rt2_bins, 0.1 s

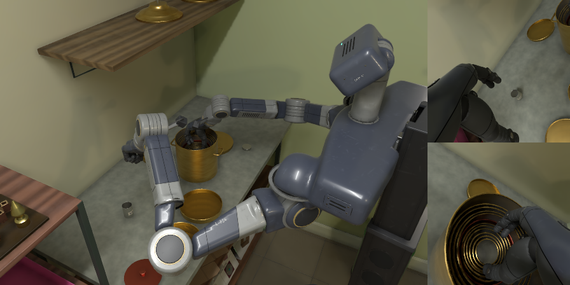R 640 -75 131, 0 0 -100, 100 -4 0, 54, tips 15 12 125, 24 81 125, 6 81 125, -10 40 63, -22 40 58. L 539 265 289, 0 0 -100, -97 25 0, 87, tips 15 4 125, 24 -98 126, 6 -98 125, -10 -40 66, -21 -39 60. Base. Camera -144 781 970, 51 -63 -58, -78 -62 -1

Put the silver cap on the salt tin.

0 127 128 146 128 128 128 112 128 128 128 128 128 128 128 128 128 128 128 128 129 128 129 128 128 128 128 128 128 23 128 128 128 128 128 128 128 128 128 128 128 128 128 128 128 128 128 128
